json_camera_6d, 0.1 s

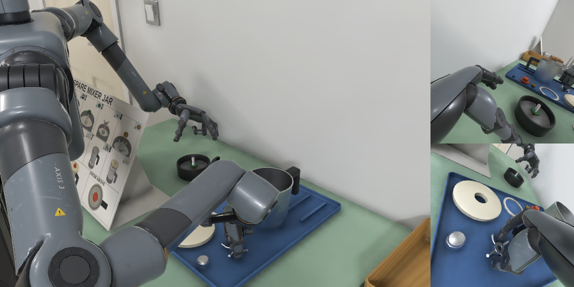R 44 223 875, 3 89 45, -14 -45 88, 19, tips 17 22 124, 26 71 125, 6 44 75, -13 40 67. L -63 -23 1260, 4 87 -49, -99 9 9, 96, tips 17 13 122, 29 -106 123, 6 -107 125, -13 -40 67. Base. Camera 618, -4 -89 -45
{"right": {"position": [0.044, 0.223, 0.875], "rotation": [-0.990, 0.091, -0.107, -0.137, -0.446, 0.885], "gripper": 0.019, "thumb": [0.017, 0.022, 0.124], "index": [0.026, 0.071, 0.125], "middle": [0.006, 0.044, 0.075], "ring": [-0.013, 0.040, 0.067]}, "left": {"position": [-0.063, -0.023, 1.260], "rotation": [-0.125, -0.483, -0.867, -0.991, 0.095, 0.090], "gripper": 0.096, "thumb": [0.017, 0.013, 0.122], "index": [0.029, -0.106, 0.123], "middle": [0.006, -0.107, 0.125], "ring": [-0.013, -0.040, 0.067]}, "base": [0.000, 0.000, 0.000]}

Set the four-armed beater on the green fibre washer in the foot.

{"right": {"position": [0.044, 0.223, 0.875], "rotation": [-0.990, 0.091, -0.107, -0.137, -0.446, 0.884], "gripper": 0.008, "thumb": [0.017, 0.032, 0.124], "index": [0.025, 0.062, 0.125], "middle": [0.006, 0.044, 0.075], "ring": [-0.013, 0.040, 0.067]}, "left": {"position": [-0.063, -0.023, 1.260], "rotation": [-0.125, -0.483, -0.867, -0.991, 0.095, 0.090], "gripper": 0.096, "thumb": [0.017, 0.013, 0.122], "index": [0.029, -0.106, 0.124], "middle": [0.006, -0.107, 0.125], "ring": [-0.013, -0.040, 0.067]}, "base": [0.000, 0.000, 0.000]}
